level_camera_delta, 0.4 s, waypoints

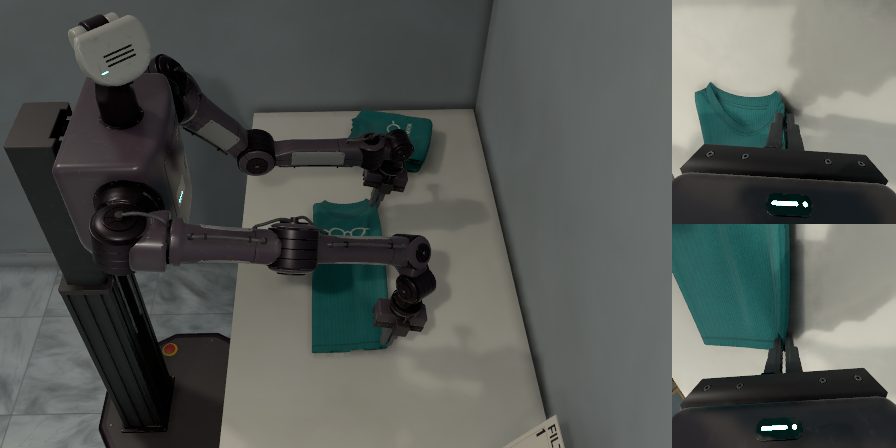R 102 1374 908, -25 97 -1, 97 25 3, 4. L 91 1376 1353, -26 97 -1, 97 26 2, 4. Base. Camera 1402, -1 73 68, 100 1 0

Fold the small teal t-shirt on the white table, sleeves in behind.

R498499498500500500497 L501500498500500500496 B500500500
